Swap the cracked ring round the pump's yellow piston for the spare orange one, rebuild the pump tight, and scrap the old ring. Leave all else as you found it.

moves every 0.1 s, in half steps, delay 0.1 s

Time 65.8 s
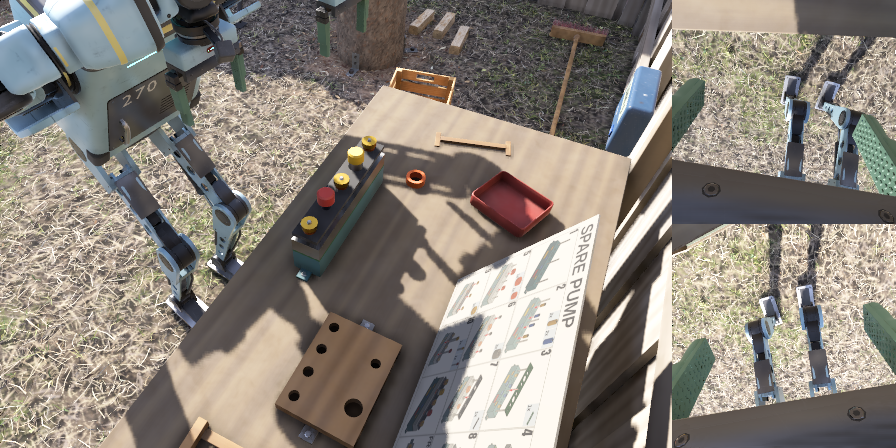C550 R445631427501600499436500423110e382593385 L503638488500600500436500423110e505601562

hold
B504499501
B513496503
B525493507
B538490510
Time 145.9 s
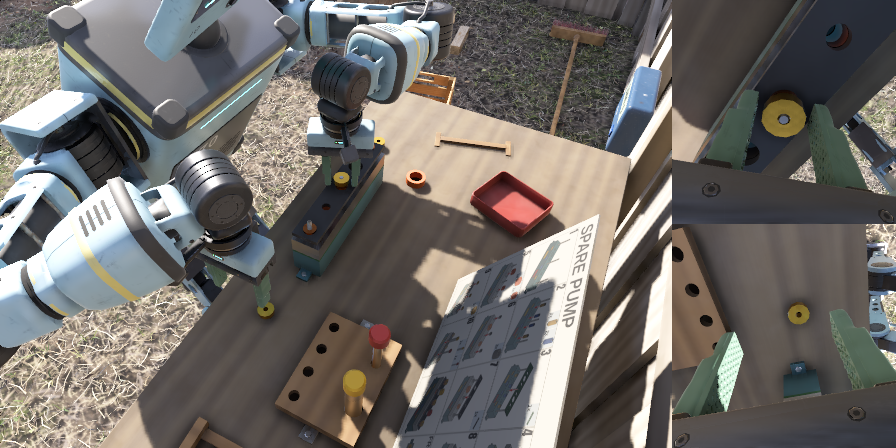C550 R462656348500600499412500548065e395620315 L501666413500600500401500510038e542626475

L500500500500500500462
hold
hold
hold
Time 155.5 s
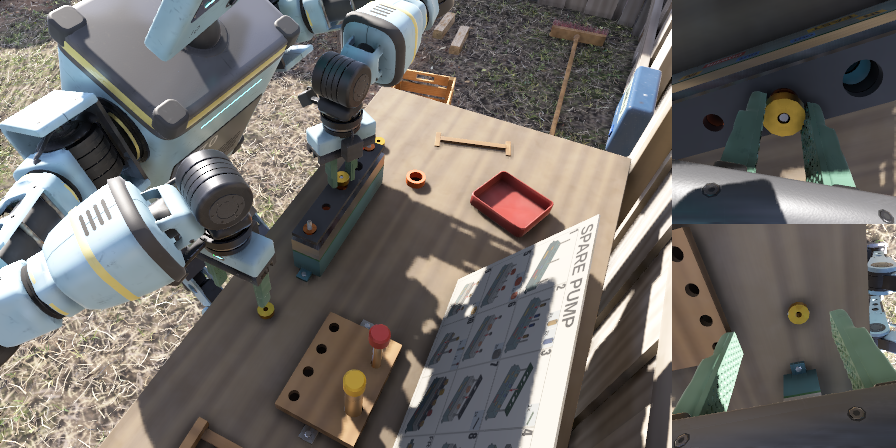C550 R462656348500600499412500548065e395620315 L500665413500600500581500558027e539606479

L502498499500386497500
L503498500502386499500
L501498502502386499500e484466502
L501498502502386499500
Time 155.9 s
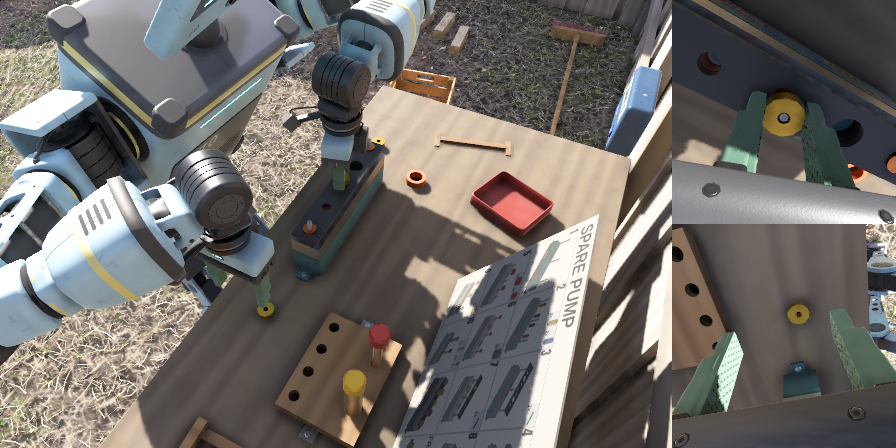C550 R462656348500600499412500548065e395620315 L500665413500600500511500599027e537600480

L500498500502392499500
L501500502499428498500
L501500502500472500500
hold
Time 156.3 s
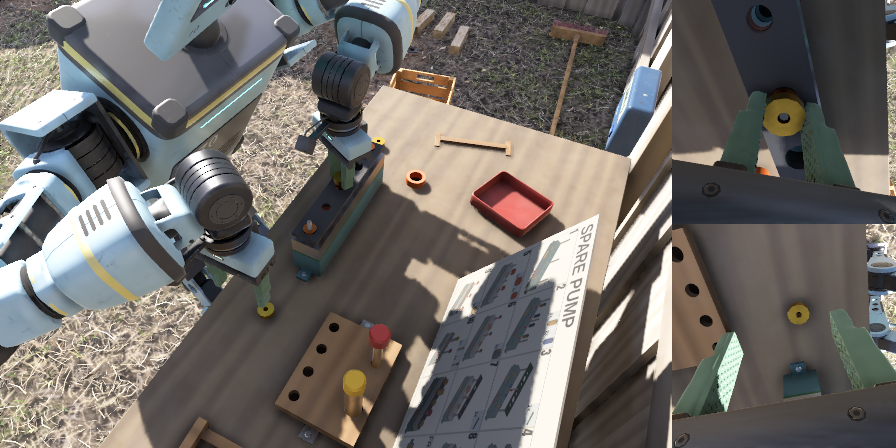C550 R462656348500600499412500548065e395620315 L500665413500600500443500582027e534594480

hold
L501484502502504499500
L502470503500510497500
L510456513499520498500
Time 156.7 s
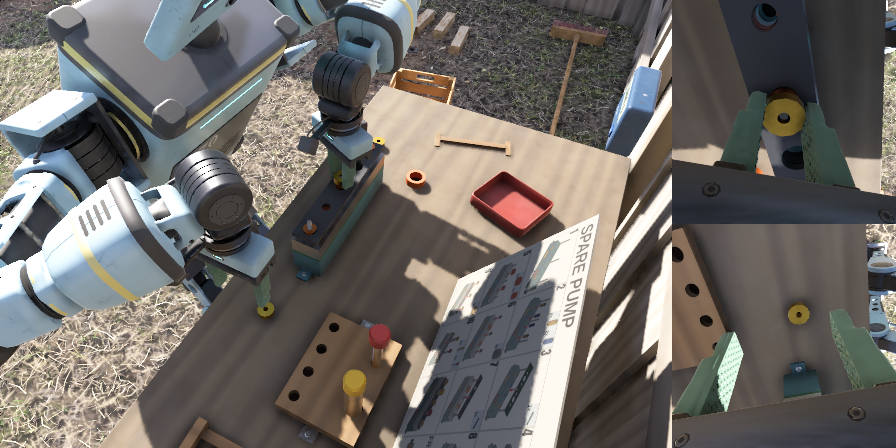C550 R462656348500600499412500548065e395620315 L501664413500600500442500581027e534594481

L523454527500526500500
L540470550501530502500
R502500503 L555490569500532500500e523516583
R508500514 L562502578500532500500e523524596
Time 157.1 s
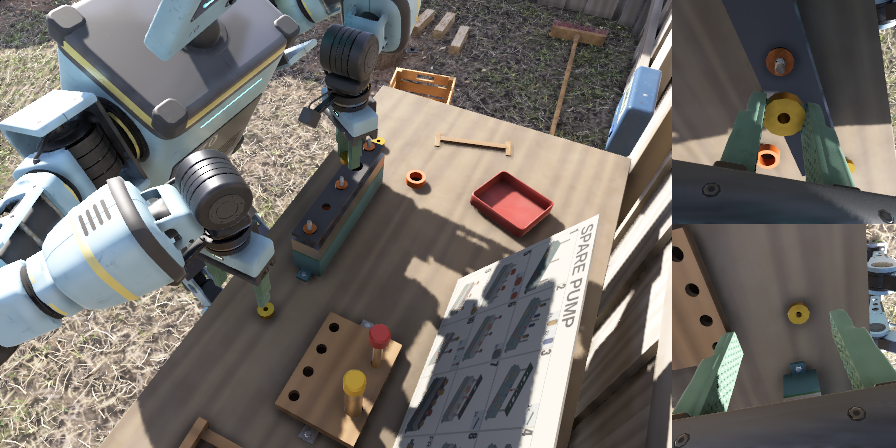C550 R462656348500600499412500548065e395620315 L505655419500600500456500590027e535593489

R517502529 L565504581500532500500e520530598
R531504554 L565506581501532502500e514534597
R544506574 L566506580500532500500
R551508587 L568508582500532500500
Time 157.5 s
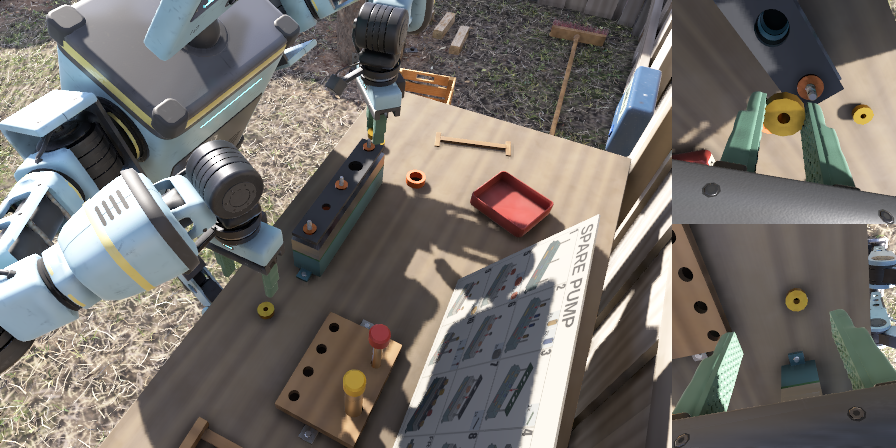C550 R466657354500600499412500548065e401618316 L519656436500600500479500598027e539599510

R555506591 L566506580502532499500
R553506593e598478533 L562508578502532499500
R553508593e598476543 L558516572500534500500
R553508593e595480548 L541538554500532500500
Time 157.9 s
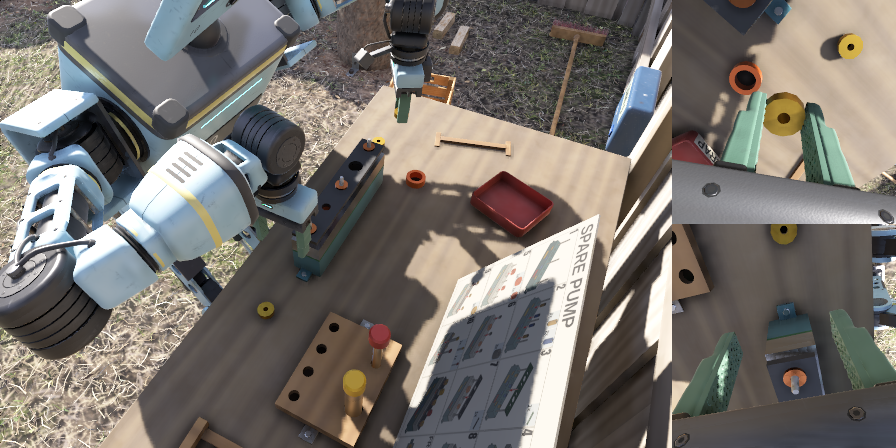C550 R477658373500600499412500548065e422614321 L533658453500600500502500600027e539608530

R554508590 L527562532500532500500
R554506590 L513582513502532499500e503532513
R554506590 L504594502500530500500e506534505
R552506588499500498500 L499594498499528498500e507532500
